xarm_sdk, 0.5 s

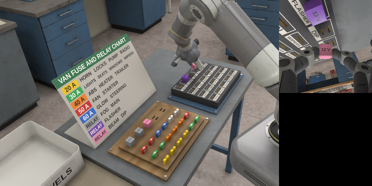R 660 -182 76, 18 -49 -85, 98 -1 21, 21, tips 0 -23 175, 30 100 174, 0 21 177, -30 97 175. Camera -207 689 799, 69 -43 -58, -58 -81 -9
arm.set_servo_cartesian([659.6, -182.2, 76.2, 166.2, 28.6, 82.8])
arm.set_gripper_position(115)
arm.move_thumb(0.0, -23.2, 175.2)
arm.move_index(30.3, 100.2, 174.4)
arm.move_middle(0.0, 20.8, 177.0)
arm.move_ring(-30.3, 96.6, 175.2)

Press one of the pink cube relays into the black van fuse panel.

arm.set_servo_cartesian([668.7, -205.3, 90.5, 160.5, 11.7, 70.1])
arm.set_gripper_position(33)
arm.move_thumb(0.0, -5.4, 168.1)
arm.move_index(30.3, 95.6, 176.3)
arm.move_middle(0.0, -6.1, 165.2)
arm.move_ring(-30.3, 94.3, 176.2)
